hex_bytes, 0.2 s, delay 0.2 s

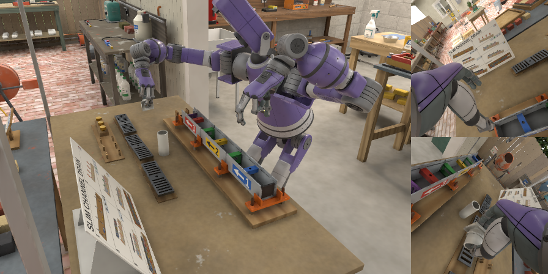R -261 549 1356, -18 98 -10, 45 0 -89, 33, tips 15 22 124, 24 70 126, 6 70 125, -11 43 56. L 142 411 894, 0 100 0, 86 0 51, 78, tips 15 0 124, 24 -93 125, 6 -93 125, -10 -40 66. Base. Camera 728, 0 47 88, 100 0 0

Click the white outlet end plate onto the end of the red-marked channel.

800800800800800800CE88008008008008008008008008008008008008008008008008008002E98008008008008008008008008008008008006B168E766
